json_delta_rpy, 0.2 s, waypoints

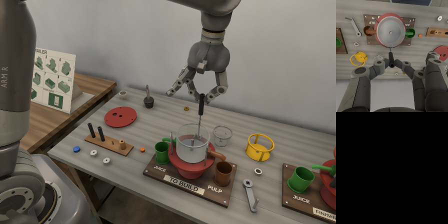R 576 -143 305, -2 6 -100, -25 97 6, 9, tips 0 -18 175, 30 101 174, 0 15 177, -30 95 176. Base. Camera 98 -404 658, 60 51 -61, 63 -77 -3

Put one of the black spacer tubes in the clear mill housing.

{"arm": {"position": {"x": 0.2, "y": 1.0, "z": -3.1}, "grip": 0.00, "thumb": {"thumb_x": 0.0, "thumb_y": 11.6, "thumb_z": -4.7}, "index": {"index_x": 0.0, "index_y": 5.7, "index_z": -3.8}, "middle": {"middle_x": 0.0, "middle_y": -17.7, "middle_z": -7.8}, "ring": {"ring_x": 0.0, "ring_y": 0.1, "ring_z": -0.1}}}
